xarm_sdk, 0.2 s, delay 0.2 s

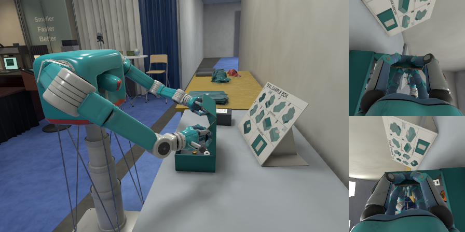R 588 -263 977, 73 67 -13, -54 45 -71, 3, tips 0 -7 122, 7 0 122, 0 10 123, -10 0 121. L 593 28 972, 74 -65 -16, 55 46 70, 4, tips 0 12 120, 12 0 120, 0 -6 121, -6 0 119. Base. Camera 583 -1006 1319, -15 93 -34, 99 14 -5
right.set_servo_cartesian([588.0, -262.5, 976.7, -100.6, 43.7, -54.6])
right.set_gripper_position(19)
right.move_thumb(0.0, -6.7, 121.9)
right.move_index(6.7, 0.0, 121.9)
right.move_middle(0.0, 9.5, 122.5)
right.move_ring(-9.8, 0.0, 120.8)
left.set_servo_cartesian([592.7, 28.2, 972.0, 102.9, 44.3, 58.0])
left.set_gripper_position(28)
left.move_thumb(0.0, 11.7, 119.9)
left.move_index(12.0, 0.0, 120.4)
left.move_middle(0.0, -6.0, 121.1)
left.move_ring(-6.4, 0.0, 118.8)
base.move(0.0, 0.0, 0.0)

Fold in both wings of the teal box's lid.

right.set_servo_cartesian([579.6, -256.3, 977.9, -100.1, 43.5, -63.1])
right.set_gripper_position(0)
right.move_thumb(0.0, 12.1, 108.8)
right.move_index(-20.1, 0.0, 99.4)
right.move_middle(0.0, -19.3, 99.5)
right.move_ring(13.7, 0.0, 103.4)
left.set_servo_cartesian([583.8, 21.1, 971.9, 102.8, 43.9, 65.4])
left.set_gripper_position(0)
left.move_thumb(0.0, 0.7, 112.8)
left.move_index(-10.0, -3.0, 104.4)
left.move_middle(-1.0, 19.1, 100.1)
left.move_ring(13.6, 0.0, 103.2)
